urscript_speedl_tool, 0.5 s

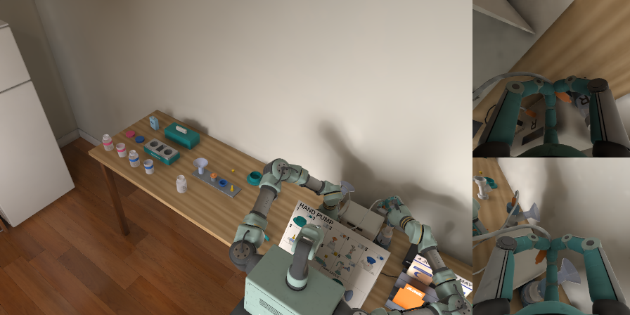R 665 1198 1056, -20 30 93, 98 6 19, 0, tips 0 -11 133, 6 4 133, -4 4 134. L 441 1389 1080, 5 100 5, -62 -1 79, 0, tips 0 12 132, 2 -1 132, -7 -5 131. Base. Camera 1468, 1 67 75, 100 -1 0

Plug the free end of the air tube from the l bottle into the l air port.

speedl(in_tool([-0.037, 0.074, -0.019, 0.00, 0.00, 0.00]), a=5) # right
rq_move(249) # right
set_thumb([0.000, 0.000, 0.000]) # right
set_index([0.000, 0.000, 0.000]) # right
set_middle([0.000, 0.000, 0.000]) # right
speedl(in_tool([-0.018, -0.077, 0.034, 0.00, 0.00, 0.00]), a=5) # left
rq_move(231) # left
set_thumb([0.000, 0.000, 0.000]) # left
set_index([0.000, 0.000, 0.000]) # left
set_middle([0.000, 0.000, 0.000]) # left
set_base([0.000, 0.000, 0.000])
